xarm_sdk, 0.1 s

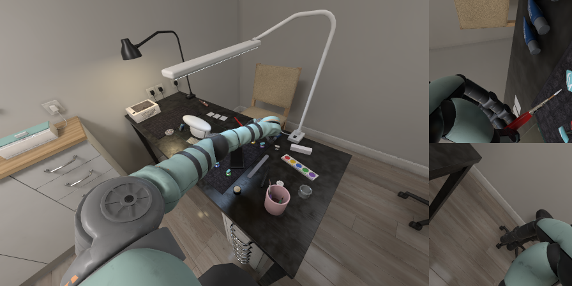R 447 -230 137, 0 0 -100, 100 0 0, 81, tips 13 -10 103, 18 89 104, 3 90 105. L 675 443 95, -26 73 -64, -91 -41 -10, 5, tips 13 -29 105, 21 -45 106, 6 -48 106. Base. Head 46 35. Camera 144 63 586, 46 59 -66, 71 -69 -12
right.set_servo_cartesian([446.6, -230.4, 137.3, -179.9, 0.0, 90.0])
right.set_gripper_position(850)
right.move_thumb(12.6, -10.3, 103.3)
right.move_index(17.8, 89.0, 104.3)
right.move_middle(3.4, 89.6, 105.3)
left.set_servo_cartesian([675.0, 443.2, 94.9, -170.7, 49.7, -58.4])
left.set_gripper_position(50)
left.move_thumb(13.1, -29.4, 104.7)
left.move_index(20.5, -45.4, 105.8)
left.move_middle(5.7, -47.9, 105.6)
base.move(0.0, 0.0, 0.0)
head.move(46.0, 35.2)

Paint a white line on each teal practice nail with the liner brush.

right.set_servo_cartesian([446.5, -230.3, 137.4, -179.9, 0.1, 90.0])
left.set_servo_cartesian([676.1, 441.5, 108.8, -170.7, 49.8, -58.4])
left.set_gripper_position(0)
left.move_thumb(15.5, -39.4, 101.7)
left.move_index(18.6, -38.7, 103.6)
left.move_middle(5.4, -45.0, 104.4)
base.move(0.0, 0.1, 0.0)
